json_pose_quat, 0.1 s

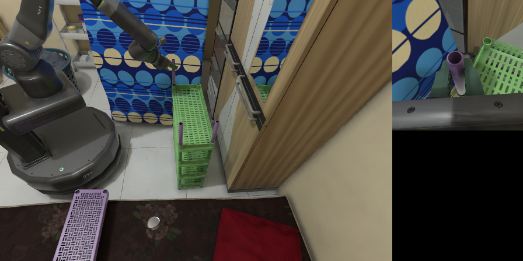R 619 -249 496, 79 -6 -61, -8 -100 0, 15. Camera 69 -959 1055, 47 43 -77, 73 -67 8
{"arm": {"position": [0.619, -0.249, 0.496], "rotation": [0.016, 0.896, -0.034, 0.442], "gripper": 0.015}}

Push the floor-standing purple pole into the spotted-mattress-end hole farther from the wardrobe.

{"arm": {"position": [0.619, -0.250, 0.491], "gripper": 0.000}}
